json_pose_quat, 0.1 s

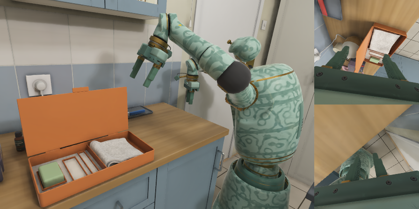R 425 122 59, 0 0 -100, 72 -69 0, 30. L 432 572 244, 27 35 -90, -94 31 -16, 82. Base. Camera 2 1107 378, 52 -79 -32, -83 -56 6
{"right": {"position": [0.425, 0.122, 0.059], "rotation": [0.000, 0.920, 0.393, -0.001], "gripper": 0.030}, "left": {"position": [0.432, 0.572, 0.244], "rotation": [0.219, -0.583, 0.780, 0.058], "gripper": 0.082}, "base": [0.000, 0.000, 0.000]}

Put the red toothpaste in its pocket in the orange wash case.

{"right": {"rotation": [-0.001, 0.920, 0.393, 0.000]}, "left": {"position": [0.466, 0.525, 0.240], "rotation": [0.196, -0.587, 0.786, 0.007]}}
